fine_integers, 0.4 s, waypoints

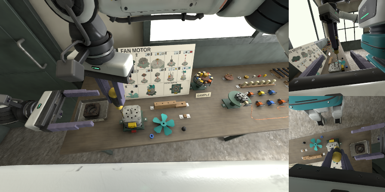R 338 89 1065, 0 0 -100, 26 97 1, 29. L 328 177 1038, 9 -99 -6, -100 -9 0, 113. Base. Head -1 54. Camera 143 -1 1352, 59 -1 -81, -2 -100 0
33810,8872,106475,4057,31133,81,2862,32780,17739,103802,13198,-12041,12464,11268,0,0,0,-171,9417

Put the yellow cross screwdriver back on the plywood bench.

33738,8699,106665,-9054,30064,59,24,32819,17752,103775,13198,-12043,12465,11268,-5,-4,4,-169,9406
